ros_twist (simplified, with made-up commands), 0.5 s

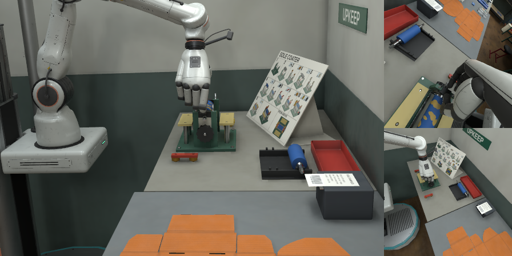R 573 -27 143, 0 33 -95, -2 -94 -33, 8, tips 24 45 154, 25 88 156, 9 61 106, -14 57 94, -30 56 85. Base. Camera 669 -1569 532, -9 96 -28, 100 8 -5

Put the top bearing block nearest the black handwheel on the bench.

twist: {linear: {x: 0.003, y: -0.002, z: -0.027}, angular: {x: 0.00, y: 0.00, z: 0.00}}
gripper: {position: 0.009}
thumb: {thumb_x: 0.000, thumb_y: 0.000, thumb_z: 0.000}
index: {index_x: 0.000, index_y: 0.000, index_z: 0.000}
middle: {middle_x: 0.000, middle_y: 0.000, middle_z: 0.000}
ring: {ring_x: 0.000, ring_y: 0.000, ring_z: 0.000}
little: {little_x: 0.000, little_y: 0.000, little_z: 0.000}
cmd_vel: {linear: {x: 0.000, y: 0.000}, angular: {z: 0.000}}
